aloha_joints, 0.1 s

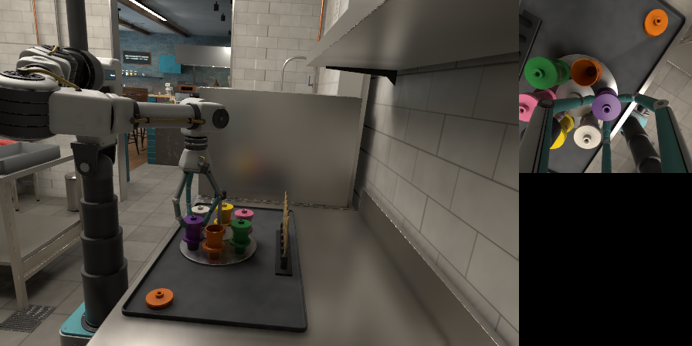R joints 72 63 -79 112 -100 88 48, 422 -248 98, -1 -1 -100, -100 -2 1, 50, tips 0 -28 198, 28 17 199, -27 18 199. Torso joints 452. Base. Camera 640 -1027 462, -6 96 -26, 100 8 6
[1.250, 1.099, -1.388, 1.961, -1.749, 1.541, 0.831, 0.28, 0.000, -0.028, 0.198, 0.028, 0.017, 0.199, -0.027, 0.018, 0.199, 0.452, 0.000, 0.000, 0.000]

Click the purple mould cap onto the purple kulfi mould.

[1.249, 1.101, -1.387, 1.966, -1.752, 1.537, 0.833, 0.20, 0.000, 0.002, 0.188, -0.014, -0.008, 0.181, 0.012, -0.007, 0.183, 0.452, 0.000, 0.000, 0.000]
